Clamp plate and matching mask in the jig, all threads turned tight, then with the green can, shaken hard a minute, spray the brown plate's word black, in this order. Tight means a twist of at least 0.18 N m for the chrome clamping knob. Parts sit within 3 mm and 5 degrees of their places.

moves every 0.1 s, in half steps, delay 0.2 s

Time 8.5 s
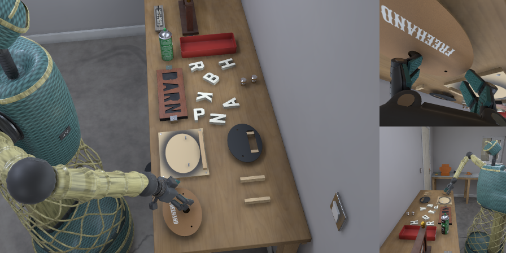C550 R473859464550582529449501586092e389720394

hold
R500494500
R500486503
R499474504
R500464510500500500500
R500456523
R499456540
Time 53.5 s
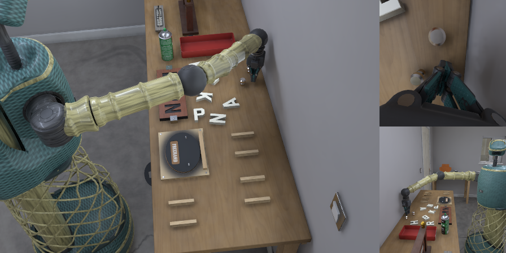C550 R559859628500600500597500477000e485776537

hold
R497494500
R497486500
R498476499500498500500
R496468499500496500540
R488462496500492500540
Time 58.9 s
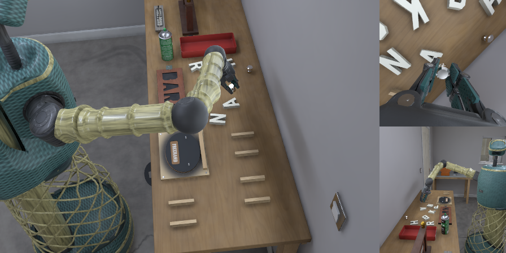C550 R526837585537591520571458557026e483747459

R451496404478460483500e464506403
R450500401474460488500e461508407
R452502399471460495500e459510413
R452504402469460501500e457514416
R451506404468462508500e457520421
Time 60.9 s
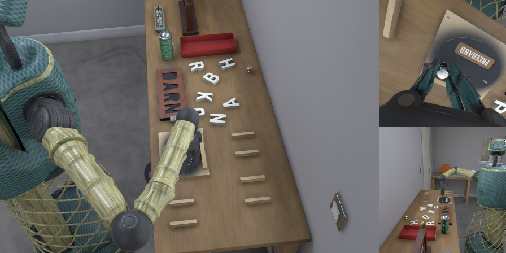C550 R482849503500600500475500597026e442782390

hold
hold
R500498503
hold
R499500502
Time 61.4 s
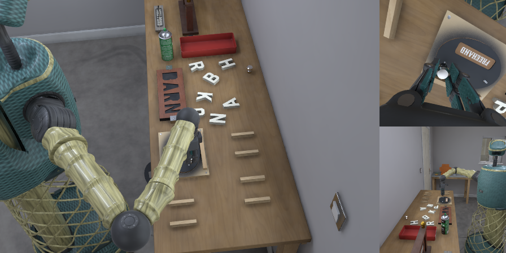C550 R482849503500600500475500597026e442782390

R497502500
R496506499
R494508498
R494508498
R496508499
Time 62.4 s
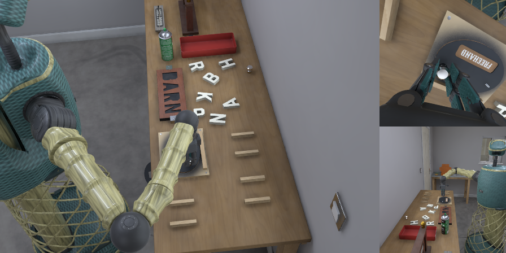C550 R480852502500600500475500597026e441784389

R500500500
R500500500
hold
hold
hold
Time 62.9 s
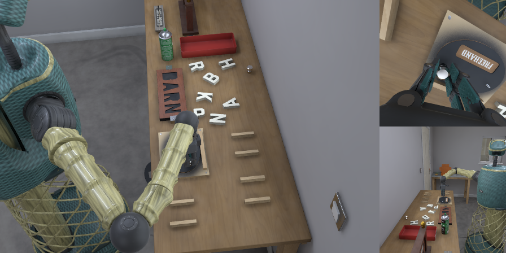C550 R481852502500600500475500597026e441784389

hold
R499500502
R499502502
hold
R499504502
hold
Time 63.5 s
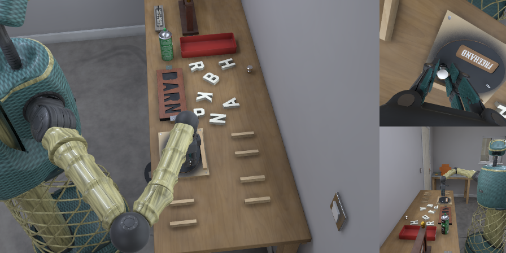C550 R480852502500600500475500597026e441783390

R499506502
hold
R499504502
hold
R497504500
hold
R499506504
hold
R500504503
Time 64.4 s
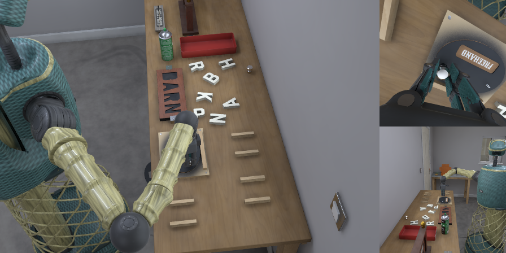C550 R480852502500600500475500597026e441783390

R501504498
hold
R503506500
R502506497
R501504496
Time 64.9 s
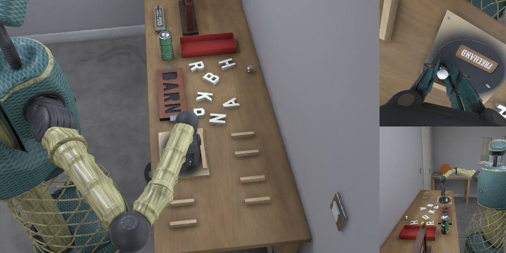C550 R481852502499600500475499597026e441783390

R498504496
R497506498
R496506499
R494504501
R493504502
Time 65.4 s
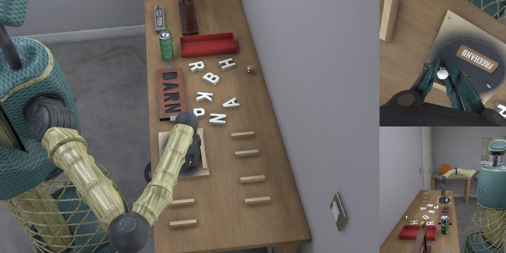C550 R481852502500600501475499597026e440785389

R496506505
hold
R498504506
R499504507
R504506505
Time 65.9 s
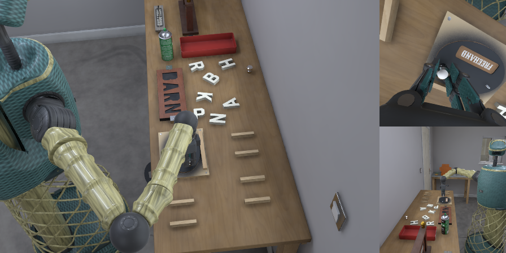C550 R480852502500600500475500597026e441783390

R505506504
R504504501
R506504499
R507506498
hold
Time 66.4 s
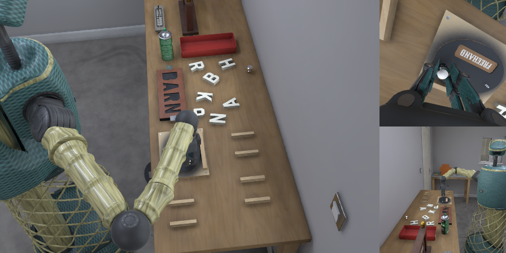C550 R480852503499600500475500597026e441783390

R505504496
R504504495
R499506494
hold
R498504496
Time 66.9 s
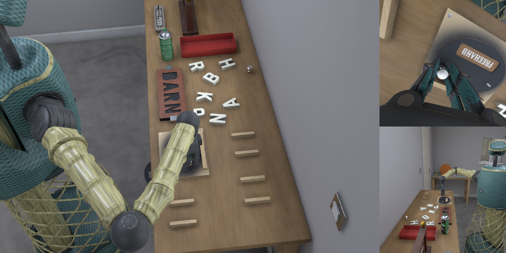C550 R481852502499600501475499597026e441784389

R496504495
R495506496
R494506498
hold
R493504499
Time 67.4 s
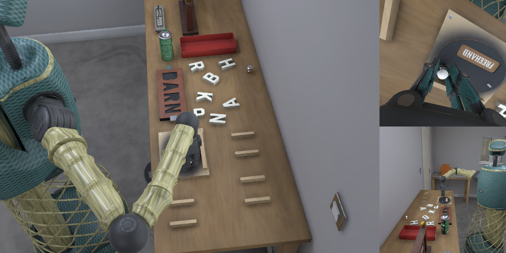C550 R481852501500600501475499597026e440785389

hold
R494506501
R496504502
R496506505
R498504503
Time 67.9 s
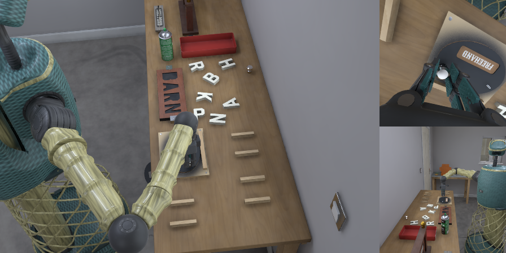C550 R480852501500600500475500597026e440785389

R496504505
hold
R498506503
R499506504
R499506507
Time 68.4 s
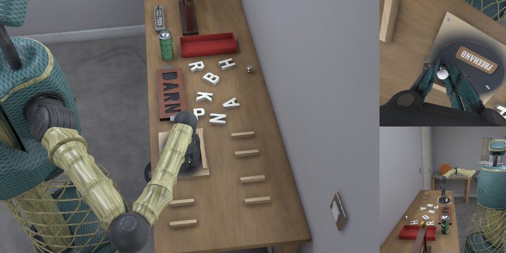C550 R480852502500600500475500597026e440784389

hold
R500504503
R502504504
R503504502
R505506504
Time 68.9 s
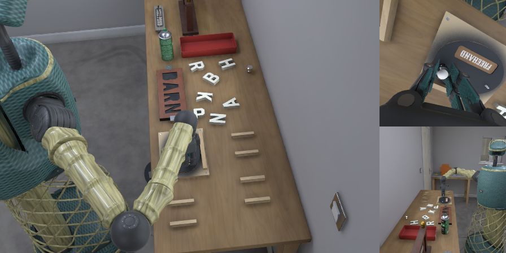C550 R480852503500600500475500597026e441783390

hold
R504504501
R506504499
R506506499
hold
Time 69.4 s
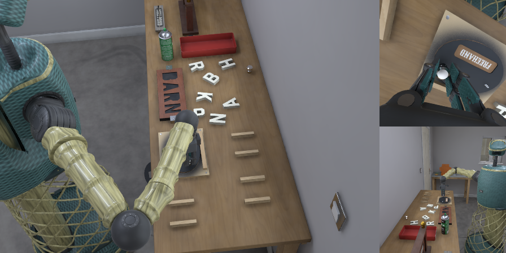C550 R480852503499600500475500597026e442782390

R504504498
hold
R504506498
R502506497
R504504495
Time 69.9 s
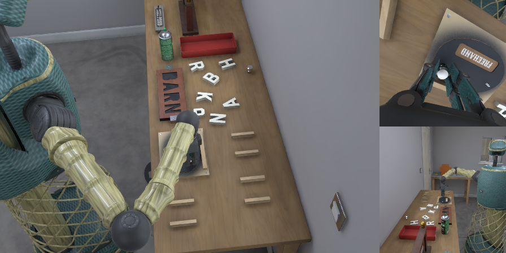C550 R481852503499600500475499597026e442782390

hold
R501506496
hold
R498506496
R498504496
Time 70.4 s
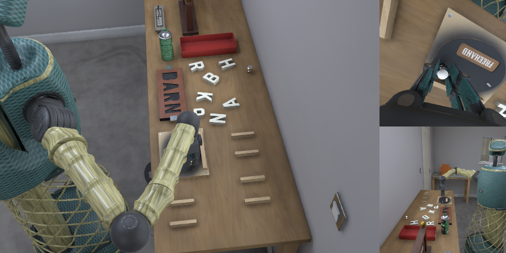C550 R482852502500600501475499597026e441784389

R498506493
hold
R497504498
R496504499
R494506498
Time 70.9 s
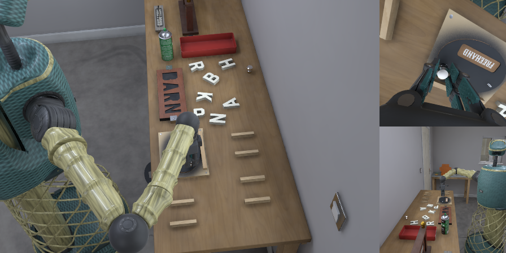C550 R481852501500600501475499597026e440785389

hold
R493504499
hold
R496506499
R496506499
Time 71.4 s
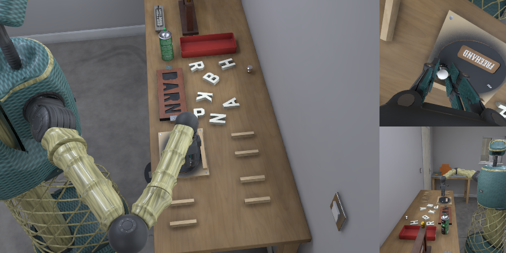C550 R480853501500600500475500597026e439785388

R494504501
hold
R496506502
R495506504
hold
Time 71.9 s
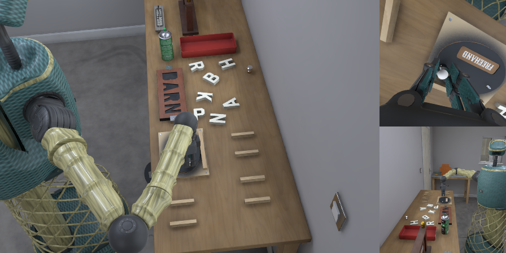C550 R480853501500600500475500597026e439785388

R498504503
R498504503
R496504505
R498506506
hold
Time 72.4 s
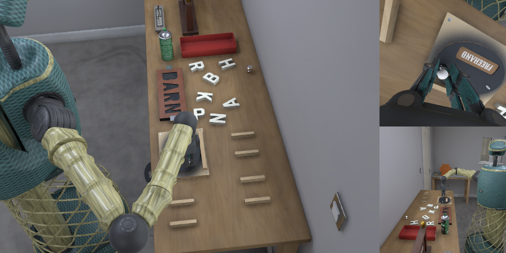C550 R479853502500600500475500597026e440784389

R499504504
R501504506
R502506504
R502506504
R502504504
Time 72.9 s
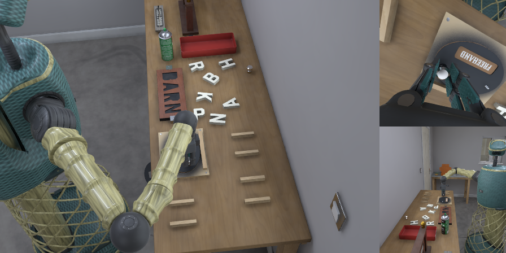C550 R479852503500600500475500597026e441783390

R505504504
R505506504
hold
R503504502
hold
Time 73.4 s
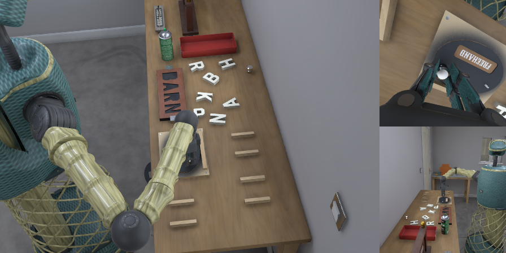C550 R480852503499600500475500597026e442782390

R504506501
R504506501
R504504501
R506504499
R506506499
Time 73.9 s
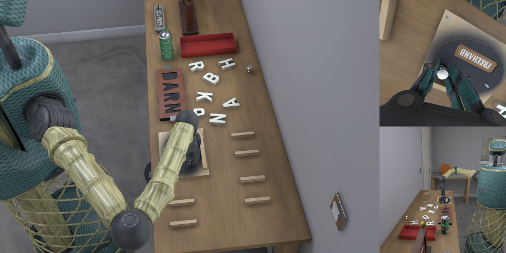C550 R480853503499600500475500597026e442782390

R504506498
R504504498
R504504495
R504506495
hold
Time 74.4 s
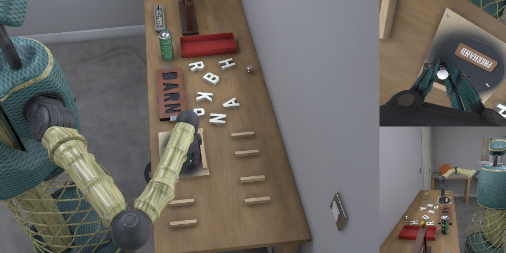C550 R481853503499600500475499597026e442782390

R501504496
hold
R501506496
R501506496
R498506496
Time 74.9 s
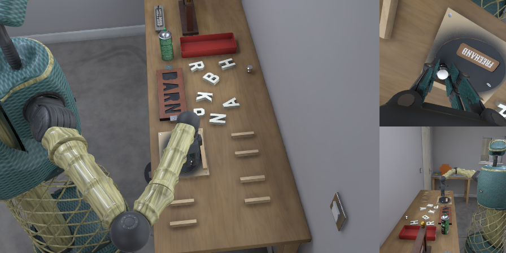C550 R482853502499600501475499597026e441783390

R498506496
R498504496
R496506495
hold
R497504498
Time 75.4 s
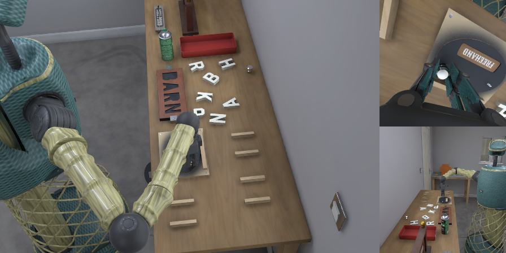C550 R481853501500600501475499597026e440785389

R494504498
R494506498
hold
R496506499
R494504501
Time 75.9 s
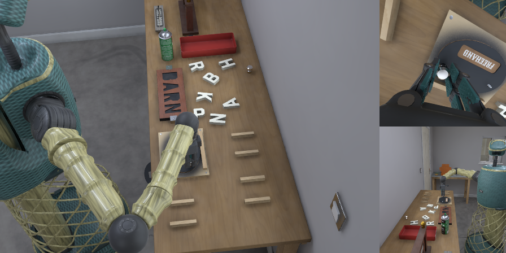C550 R481853501500600501475499597026e439785388

R493506499
R494506501
R494504501
R496504502
R495504504
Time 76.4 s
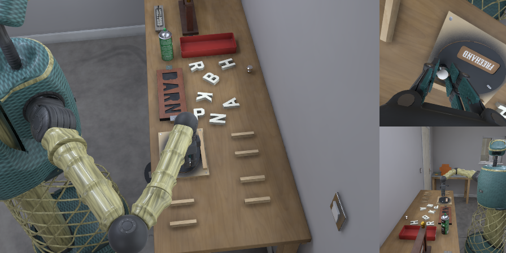C550 R480853501500600500475500597026e439785388

R496506505
R499506504
hold
R501504506
R502504507
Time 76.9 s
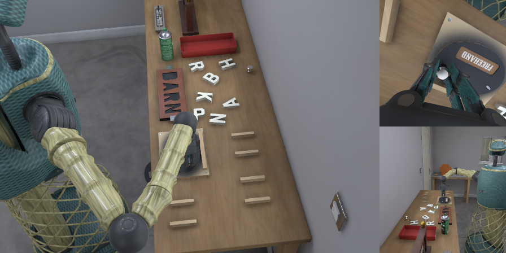C550 R480853502500600500475500597026e440784389

R502506507
hold
R503504502
R504504501
R506504499
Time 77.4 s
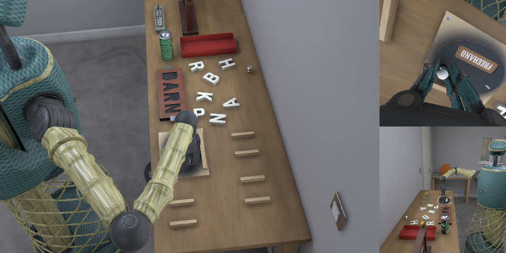C550 R480853502500600500475500597026e441783390

R504506498
R502506497501502498500
R501504498498504499500
R501504498498500499500
R501506498498494499500
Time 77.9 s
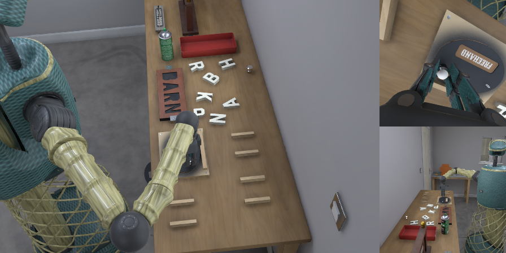C550 R481853502499600501476499597026e441784389

R500506497500494500500
hold
R498504499500504500500
R498504499498508499500
R498506499497504500500
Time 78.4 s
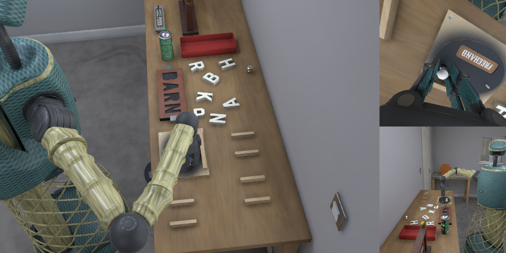C550 R481853502499600501474499596026e440785389

R497506500497496500500
R497506500500492500500
hold
R497504500499502502500
R496504502499506502500
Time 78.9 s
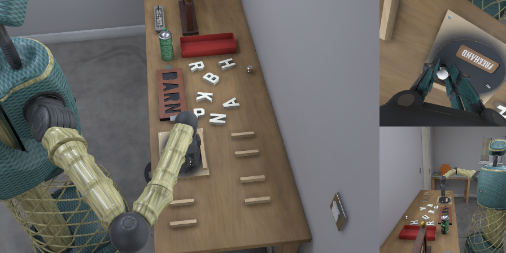C550 R481853502500600501474499596026e440785389

R498506503
R498506503500498500500
R500504503500494500500
hold
R500506503500502500500
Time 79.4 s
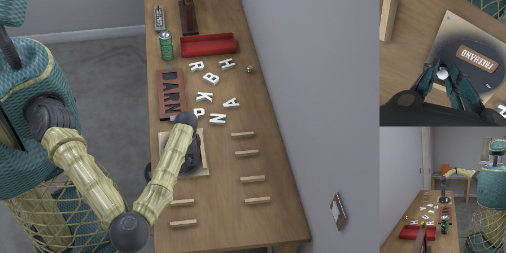C550 R480853502500600500475500597026e441783389

R502506501500506500500
R504506501
R503504500
hold
hold
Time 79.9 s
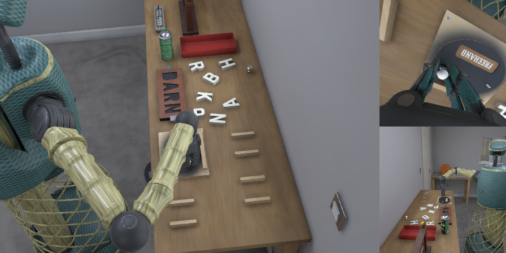C550 R481853502499600500476500597026e441783390

R500498500500498500500
hold
R500494500
R500488500
R499488502
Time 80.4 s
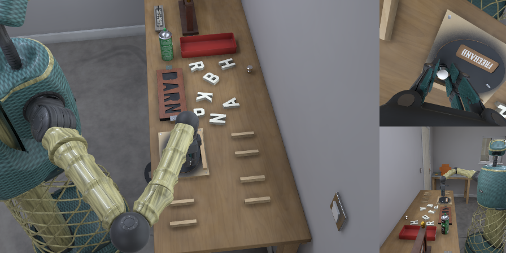C550 R481853502499600500475500597026e441784389

R497492500
hold
R500498500
hold
hold
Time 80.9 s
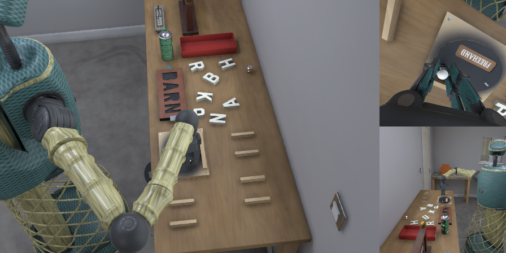C550 R481850502499600500475499597026e440784389

hold
R499500502
R498502503
R498504506
R497504508
R498504506
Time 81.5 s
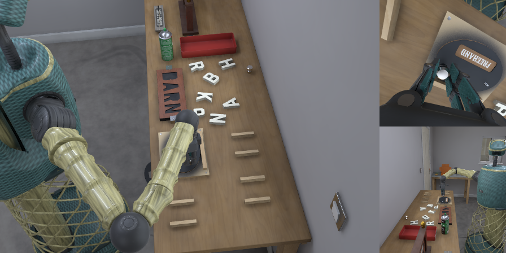C550 R481851502499600500475500597026e441783390

R498506506
R498508503
R499508502
R499508502
R500512500
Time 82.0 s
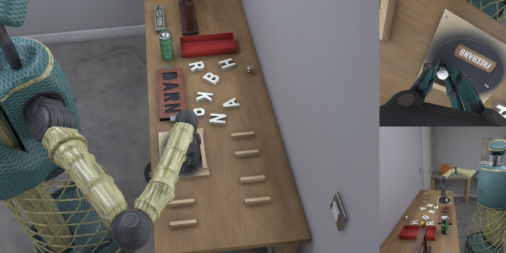C550 R480853503499600500475499597026e442782390

R500512500
R503508500
R502500501
hold
hold
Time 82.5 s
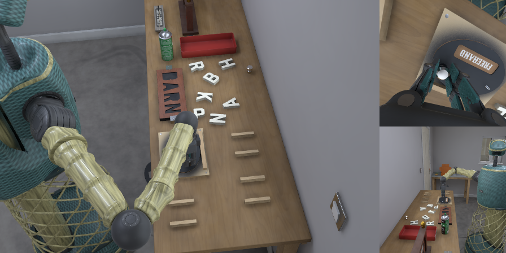C550 R480854504499600500475500597026e442782391

hold
hold
hold
R503500500498542499500
R503500500498584499500
R503500500498600499500
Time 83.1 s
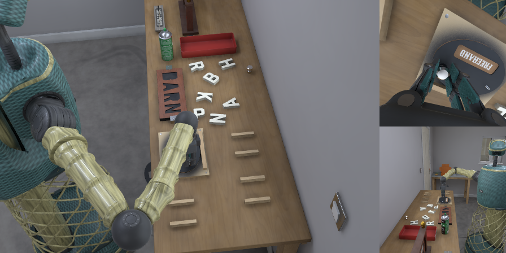C550 R480854504499600500479500598026e442782391

R503500500498602499500
R503498500497602500500
R503498500497602500500
R502498501497604500500
R502498501497602500500
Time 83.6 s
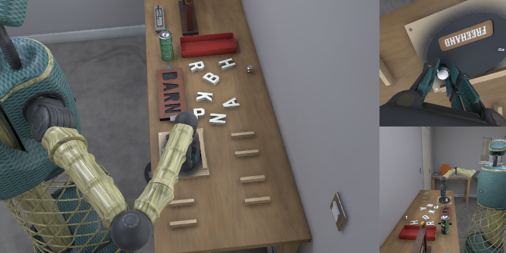C550 R480854503499600501565500576026e442782390

R502498501497602500500
R503498500497602500500
R503498500497602500500
R503498500497604500500
R504498501499604502500
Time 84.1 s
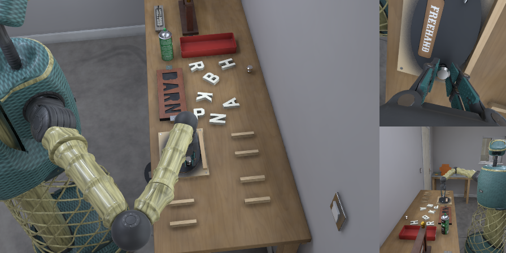C550 R480854503500600500600500492026e442782390

R504498501499602502500
R504498501499602502500
R504498501497602500500
R504498501497602500500
R504498501498604499500
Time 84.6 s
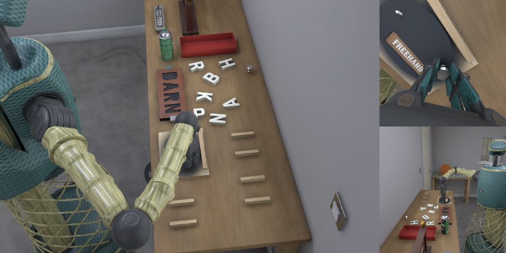C550 R480854503499600500551501414026e442781391

R504498501498604499500
R503498500498602499500
R503498500498602499500
R503498500497602500500
R503498500497602500500
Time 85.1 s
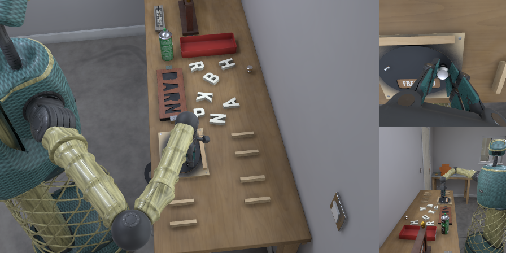C550 R480854504498600501460500408026e442782390

R504498501497602500500
R503498500497600500500
R503498500497568500500
R503498500497530500500
hold
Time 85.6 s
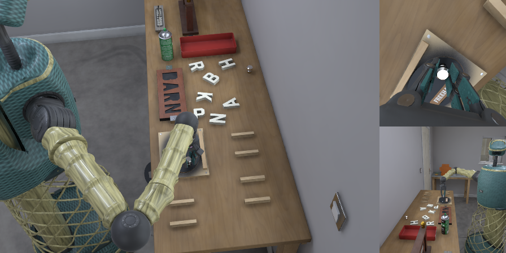C550 R480855504499600501403499475026e442782390

hold
R500500500500500500500
hold
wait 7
R500500500500500500513
hold
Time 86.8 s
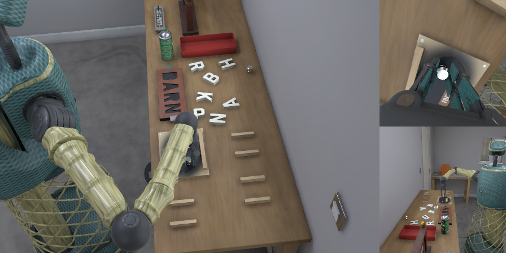C550 R480855504499600501402499481026e442782390

hold
R499498502
R499498502500482500500
R502498501500442500500
R502498501501412498500
